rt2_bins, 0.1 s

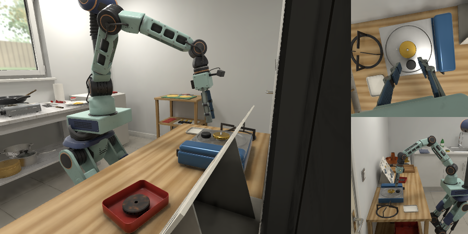R 606 5 162, 21 0 -98, 1 -100 0, 56. Base. Camera 753 -789 354, -35 91 -24, 93 36 -2

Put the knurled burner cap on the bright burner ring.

0 124 128 126 128 140 128 152 128 128 128
